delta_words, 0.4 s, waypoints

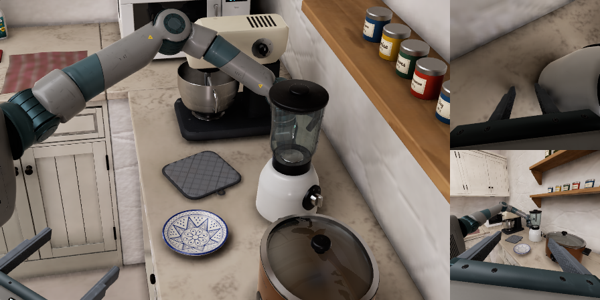R -226 746 742, 44 11 89, 87 18 -45, 128. L 233 1100 1439, 24 95 -19, -20 -14 -97, 52. Camera 1129, 1 58 82, 100 -2 0

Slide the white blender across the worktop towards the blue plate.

R near 1 tipaway 0 L left 4 up 2 near 24 tipnear 2 open 4
